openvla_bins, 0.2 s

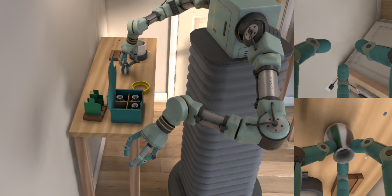R -120 -195 1917, -25 73 64, -91 -40 9, 24, tips 0 -19 146, 18 10 146, -17 10 146. L -46 204 1128, -64 73 24, 69 42 59, 40, tips 0 28 146, 24 -14 146, -24 -14 146. Base. Camera 1042, 0 -81 -59

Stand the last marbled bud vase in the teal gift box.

128 126 126 128 128 128 17 128 128 128 128 128 128 128 128 128 128 128 128 128 128 128 72 128 128 128 128 128 128 128 128 128 128 128 128
